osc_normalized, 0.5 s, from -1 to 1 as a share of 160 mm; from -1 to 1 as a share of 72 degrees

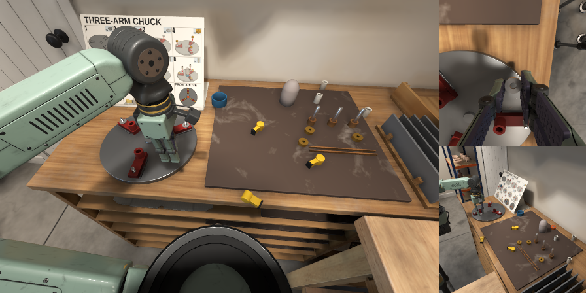R 535 102 954, 0 -1 -100, -99 14 0, 21. Camera 232 -5 1338, 63 -4 -78, -6 -100 0

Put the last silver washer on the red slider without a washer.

[-0.059, 0.610, -0.052, 0.000, 0.000, 0.000, 0.78]
